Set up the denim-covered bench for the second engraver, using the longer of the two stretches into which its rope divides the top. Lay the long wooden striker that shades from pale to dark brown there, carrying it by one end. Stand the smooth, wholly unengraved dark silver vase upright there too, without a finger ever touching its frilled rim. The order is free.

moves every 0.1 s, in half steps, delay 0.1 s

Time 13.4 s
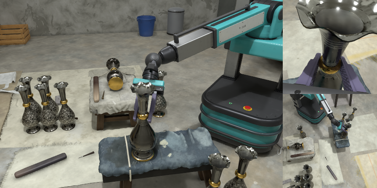C529 R501641445482559422403500522047e535594511

hold
hold
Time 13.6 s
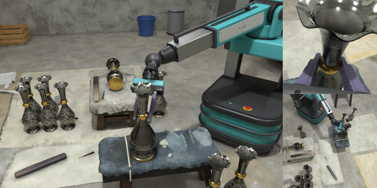C529 R501641445482559422403500522047e535594511

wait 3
R500500500500500500540
R500500500500500500540
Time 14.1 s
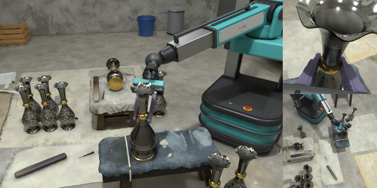C529 R501641445482559422403500522047e535594511

R502500500500500500540
R502500500500500500537
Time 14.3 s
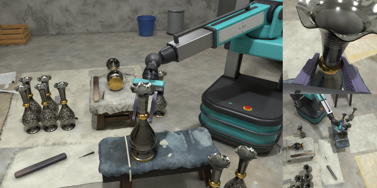C529 R501641445482559422403500522075e535594512

hold
hold
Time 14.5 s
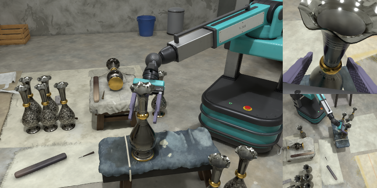C529 R502641445482559422403500522087e535594512

R501494506
R503482521
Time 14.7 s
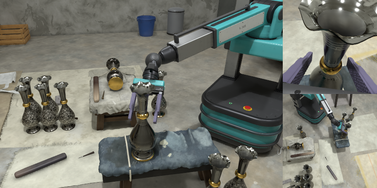C529 R502641445482559422403500522090e536594512

R506466541
R510452562
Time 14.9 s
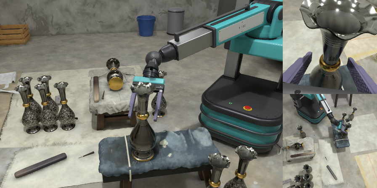C529 R502637449482559422403500522090e536591515

R514440577
R521436586
